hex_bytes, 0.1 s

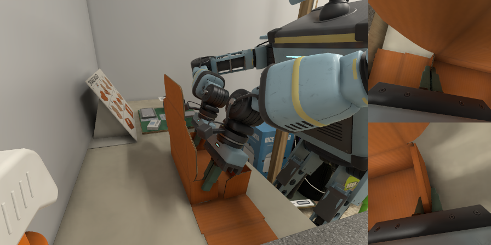R 28 356 633, -39 91 -10, -23 0 97, 10. L 52 317 376, -41 90 -12, -27 0 96, 2. Base. Camera 377, 0 38 93, 100 1 0

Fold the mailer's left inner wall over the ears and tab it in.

82780F7998017F9816FFF80C8067E3806819802DF3800800800
